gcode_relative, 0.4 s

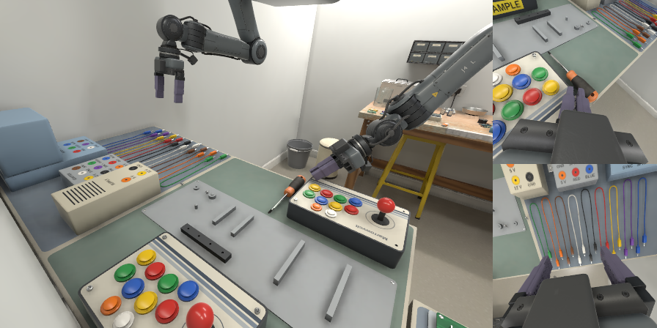R 276 -291 223, 17 0 -99, 0 -100 0, 94. L 169 233 69, 51 -59 -63, -76 -65 0, 8. Base. Camera 753 401 400, -71 -52 -48, -60 80 4

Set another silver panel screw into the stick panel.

T2 G91 G1 X0.1 Y0.5 Z0.5 A-0.2 B-0.1 C0.0 S0.0
